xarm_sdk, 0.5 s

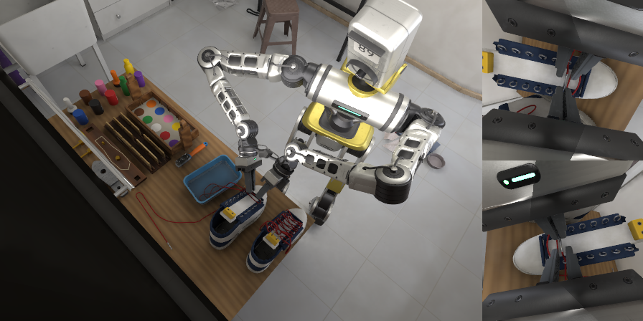R 404 -183 886, 62 45 -65, 77 -18 61, 13. L 411 -141 890, 56 -24 -79, -78 18 -60, 3. Base. Camera 823 -51 1859, -45 -19 -87, -48 88 5
right.set_servo_cartesian([404.3, -182.5, 886.5, 136.9, -27.2, 99.9])
right.set_gripper_position(102)
left.set_servo_cartesian([411.3, -141.4, 890.1, -142.9, -5.0, -107.1])
left.set_gripper_position(24)
base.move(0.0, 0.0, 0.0)

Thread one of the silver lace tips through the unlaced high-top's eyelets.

right.set_servo_cartesian([404.3, -182.7, 886.5, 136.9, -27.2, 100.0])
right.set_gripper_position(1)
left.set_servo_cartesian([411.1, -141.5, 890.1, -142.9, -5.0, -107.1])
left.set_gripper_position(1)
